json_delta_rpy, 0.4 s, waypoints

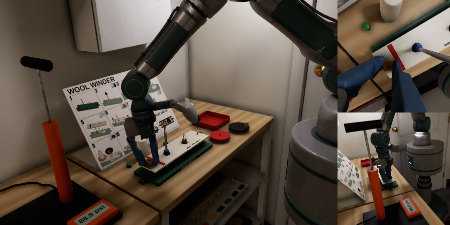R 449 382 61, -9 -8 -99, -67 -73 12, 24. Base. Camera -130 870 517, 66 -65 -37, -71 -70 -6

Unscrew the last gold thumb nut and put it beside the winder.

{"arm": {"position": {"x": 12.0, "y": -1.6, "z": 1.5}, "rotation": {"roll": -0.2, "pitch": -0.6, "yaw": 56.5}, "grip": 0.12}, "base": {"forward": 0.2, "left": 0.0, "turn_left": 0.0}}
